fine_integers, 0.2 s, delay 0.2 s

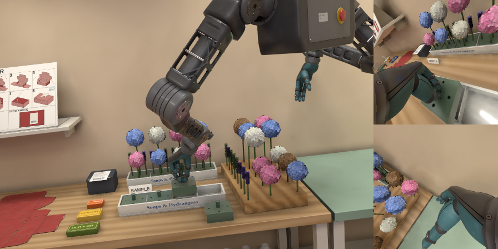R 250 -395 340, -25 49 -84, 77 -43 -48, 96, tips 15 -12 123, 21 106 124, 4 106 125, -13 107 122. L 421 204 108, -1 0 -100, -98 -18 1, 4, tips 14 -35 125, 24 -54 126, 6 -55 126, -10 -42 56. Base. Camera -634 1067 617, 74 -64 -21, -67 -74 -11
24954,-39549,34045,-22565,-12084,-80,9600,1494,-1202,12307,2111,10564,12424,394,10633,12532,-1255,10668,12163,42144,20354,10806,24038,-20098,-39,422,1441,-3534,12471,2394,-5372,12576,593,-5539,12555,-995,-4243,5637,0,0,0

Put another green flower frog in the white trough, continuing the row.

24977,-39523,34004,-22558,-12082,-86,9600,1492,-1200,12307,2112,10562,12425,393,10631,12533,-1256,10666,12164,42625,20008,11005,24046,-20100,1,0,1650,-5313,11835,2190,-4458,12243,535,-4713,12126,-990,-4167,5686,-7,-9,-1
